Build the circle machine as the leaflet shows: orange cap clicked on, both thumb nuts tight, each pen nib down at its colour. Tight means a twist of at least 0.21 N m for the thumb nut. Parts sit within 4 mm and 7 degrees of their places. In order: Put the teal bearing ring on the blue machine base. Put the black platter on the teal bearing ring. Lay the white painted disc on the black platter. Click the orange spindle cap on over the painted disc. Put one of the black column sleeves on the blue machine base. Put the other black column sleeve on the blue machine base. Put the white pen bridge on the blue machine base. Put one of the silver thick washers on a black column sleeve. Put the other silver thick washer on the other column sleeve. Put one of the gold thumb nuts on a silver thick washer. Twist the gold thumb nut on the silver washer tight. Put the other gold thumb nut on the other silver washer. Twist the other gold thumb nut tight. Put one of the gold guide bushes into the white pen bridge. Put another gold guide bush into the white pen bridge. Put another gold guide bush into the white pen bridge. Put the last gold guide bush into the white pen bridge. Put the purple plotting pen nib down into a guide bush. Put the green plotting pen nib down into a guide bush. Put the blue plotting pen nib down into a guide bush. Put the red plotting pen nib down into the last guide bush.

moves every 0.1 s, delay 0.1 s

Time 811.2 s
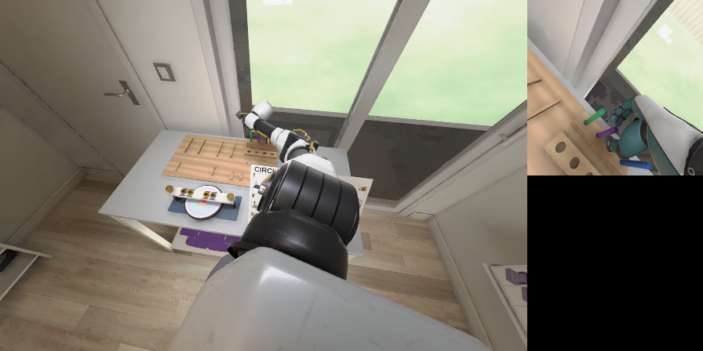C554 R493659441500600500490500599028t515526624i524569626m506569625r490540566l479539559e526596342 E433553

hold
R500498498
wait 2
Rt500507500i500494500m500495500
hold
Rt500507500i500493500m500494500
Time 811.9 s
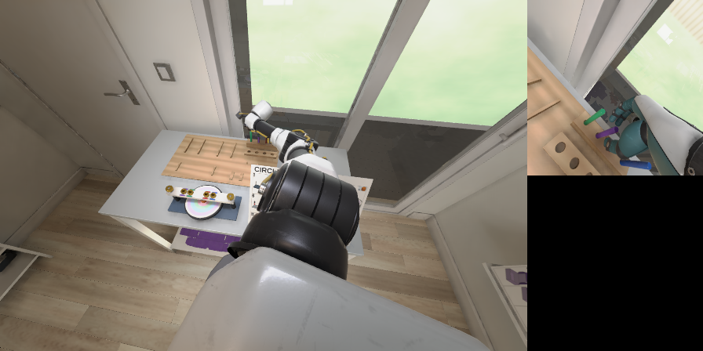C554 R493659441500600500490500599024t515528625i524566626m506567626r490540566l479539560e526596342 E433553

Rt500506500i500493500m500494500
Rt500506500i500493500m500494500
Rt500506500i500493500m500494500
Rt500506499i500493499m500494499
Rt500501499i500493499m500494499
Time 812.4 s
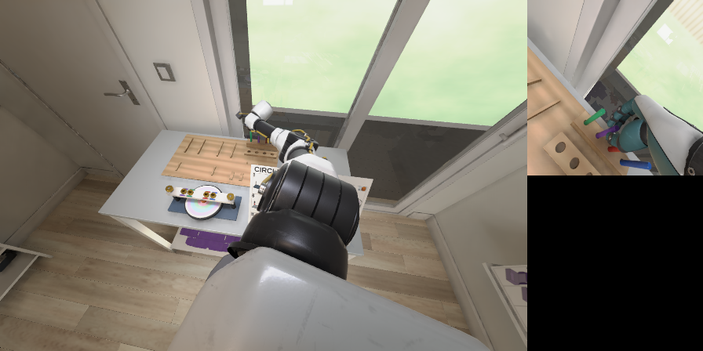C554 R493659441500600500490500599005t515536625i524555626m506558626r490540566l479539560e526596342 E433553

Rt500506498i499497499m500498499r500500499
Rt501511496i499497498m500497498r500500497l500500498
Rt501516495i499497498m500496497
Rt501514496r500500497l501500497
Rt501512496i499495498r500500497
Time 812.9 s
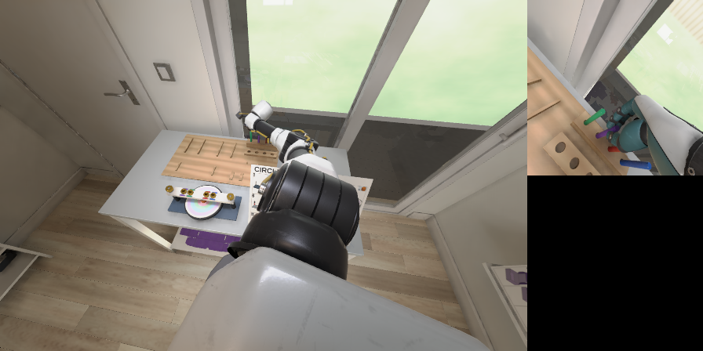C554 R493659441500600500490500599002t516538624i524554625m506557625r490540564l479539558e526596342 E433553

Rm499493497r500500497l501501497
R500491498r500500497
R500480498
R500469498i498495498r500501497l500500498
R499466497
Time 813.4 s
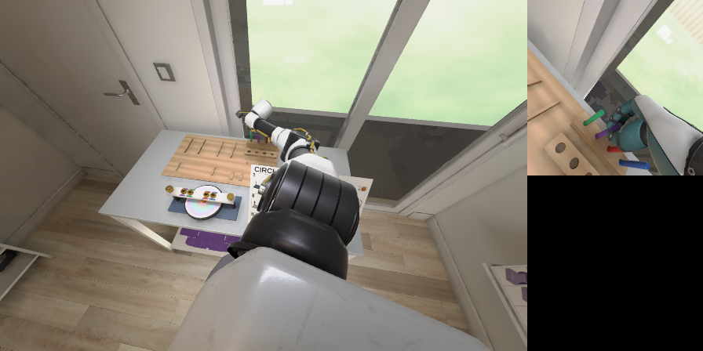C554 R493653441500600500490500599001t516539624i524554625m506558625r490540559l479540554e530592343 E433553

R491467492500502500500
R476469484499506500500t500510497r499501498l500501498
R462471478499509500500
R452472476500511500500
R447473476500511500500r500502499l500501499
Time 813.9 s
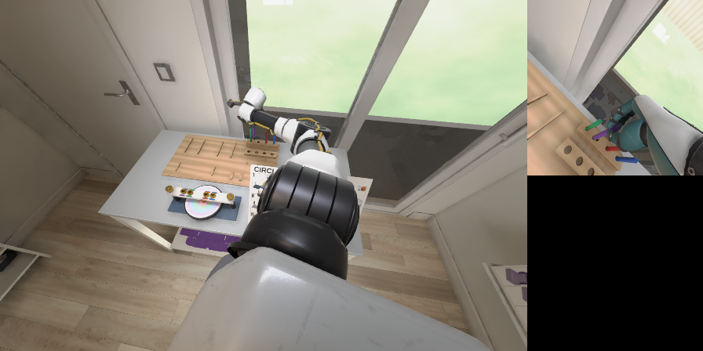C554 R483641435500600500498500600001t515539624i524554625m506558625r490542557l478541552e530590344 E433553

R445474477500510500500
R444475477500508500500
R444477477500506499500
R445480474500504499500
R445483470500501500500
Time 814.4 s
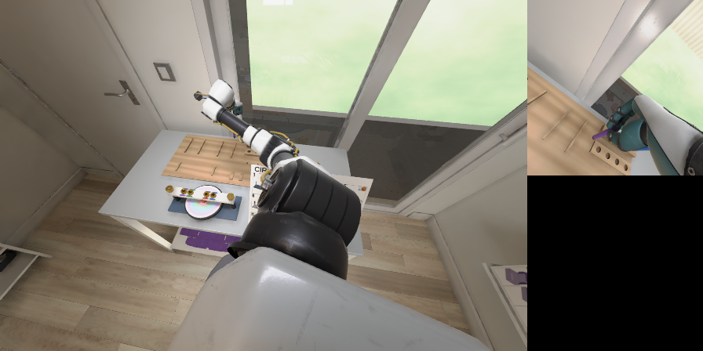C554 R457629425500600500512500599001t515539624i524554625m506558625r490543556l478542551e502600339 E433553

R449487464500498500500
R453490459500495500500
R458494454500492500500
R463496449500490500500
R468498445500489500500
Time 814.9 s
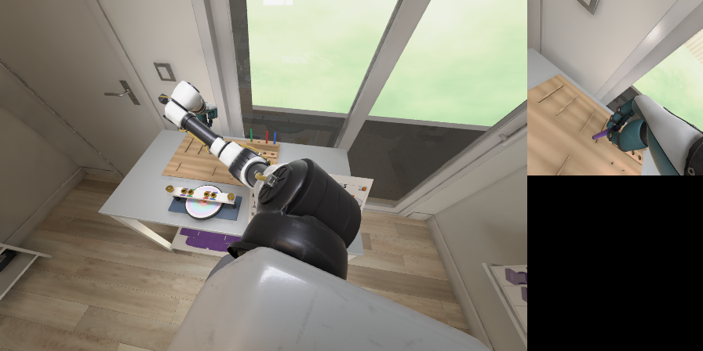C554 R432625404500600500504500600001t516539624i524554625m506558625r490543556l478542551e487607329 E433553

R472500443499488500500
R475501441499487500500
R478503440499487500500
R481503438500487500500
R483504438500487500500
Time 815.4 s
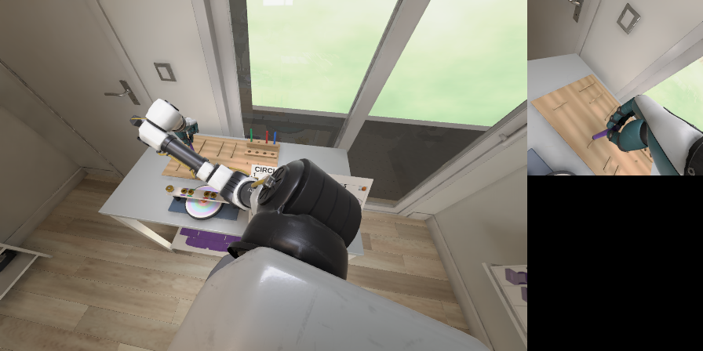C554 R421626380500600500486500599001t516539624i524554625m506558625r490543556l478542551e482617312 E433553

R485504439500487500500
R487505440499488500500
R490506449499490500500
R494507464499493500500
R497506481500495500500
